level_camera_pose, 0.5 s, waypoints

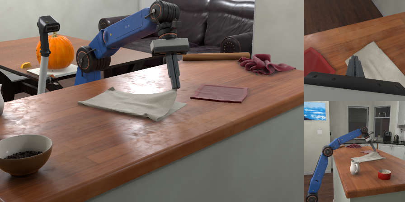R 78 432 1482, 13 85 -51, -97 0 -25, 2. Camera 1568, 0 31 95, 100 1 0
R519608620513585449403500475002

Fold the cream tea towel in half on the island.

R519608620513585449403500475000
